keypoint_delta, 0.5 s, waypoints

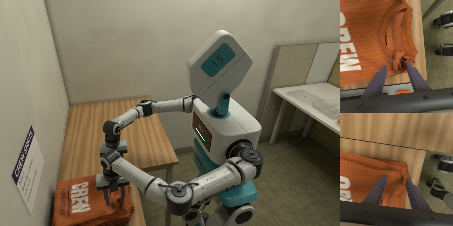R -260 870 852, -2 100 -4, 96 3 28, 54. L -223 866 664, -4 100 5, 96 3 28, 54. Base. Camera 1771, 1 52 85, 100 -2 0

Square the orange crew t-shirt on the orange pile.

R498505498503501502512497504 L499504499511499502502502499 B500500500
